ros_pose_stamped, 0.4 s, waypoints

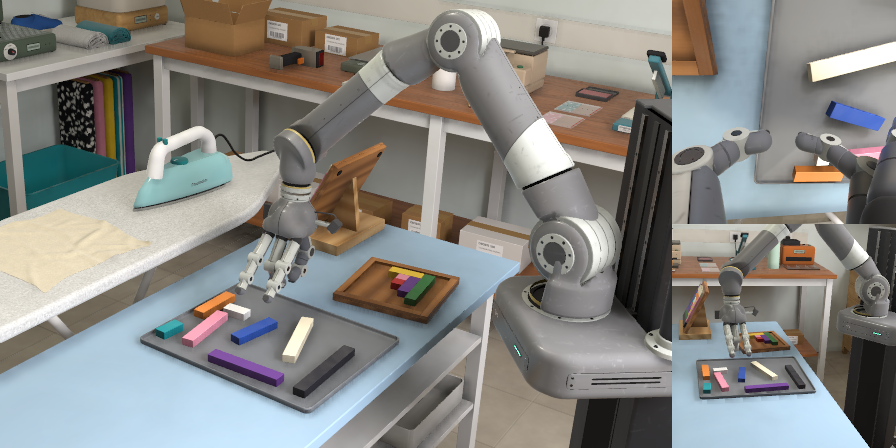R 505 -334 840, 8 12 -99, 56 82 14, 25, tips 0 -26 158, 30 124 157, 0 23 161, -30 125 157. Base. Camera 654 1381 1698, -13 -91 -39, -99 12 5
pose: {position: {x: 0.5046, y: -0.3342, z: 0.8401}, orientation: {x: 0.294, y: 0.953, z: 0.068, w: 0.019}}
gripper: {position: 0.0252}
thumb: {thumb_x: 0.0000, thumb_y: -0.0255, thumb_z: 0.1579}
index: {index_x: 0.0303, index_y: 0.1244, index_z: 0.1573}
middle: {middle_x: 0.0000, middle_y: 0.0229, middle_z: 0.1606}
ring: {ring_x: -0.0303, ring_y: 0.1248, ring_z: 0.1568}
base: {forward: 0.0000, left: 0.0000, turn_left: 0.000}

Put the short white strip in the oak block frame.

pose: {position: {x: 0.5984, y: -0.2960, z: 0.8239}, orientation: {x: 0.301, y: 0.951, z: 0.067, w: 0.022}}
gripper: {position: 0.0249}
thumb: {thumb_x: 0.0000, thumb_y: -0.0254, thumb_z: 0.1579}
index: {index_x: 0.0303, index_y: 0.1244, index_z: 0.1574}
middle: {middle_x: 0.0000, middle_y: 0.0230, middle_z: 0.1606}
ring: {ring_x: -0.0303, ring_y: 0.1247, ring_z: 0.1569}
base: {forward: 0.0003, left: 0.0000, turn_left: 0.000}
